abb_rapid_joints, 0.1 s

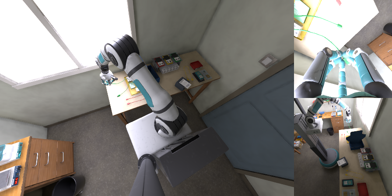R joints -19 48 85 10 43 -62, 651 234 1076, 4 13 -99, 27 95 14, 16, tips 0 -14 145, 12 -4 143, 13 12 145, -12 12 145, -12 -4 143. Torso joints 897. Base. Camera 1 160 1824, 41 -21 -89, -44 -90 0
MoveAbsJ [-18.9,47.9,84.8,9.8,43.0,-62.1], vmax, fine, tool0;
g_MoveTo 16.0;
Set_thumb [0.0,-13.9,144.8];
Set_index [11.5,-4.0,143.4];
Set_middle [12.7,11.7,144.7];
Set_ring [-12.4,11.6,145.2];
Set_little [-11.8,-4.0,143.3];
Set_torso [897.3];
Set_base [0.0,0.0,0.0];

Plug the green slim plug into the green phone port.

MoveAbsJ [-18.6,43.0,89.5,11.0,40.0,-50.9], vmax, fine, tool0;
g_MoveTo 1.1;
Set_thumb [0.0,-14.3,143.8];
Set_index [11.2,-4.1,143.3];
Set_middle [7.9,11.0,142.8];
Set_ring [-7.5,10.5,142.9];
Set_little [-12.4,-4.1,143.3];
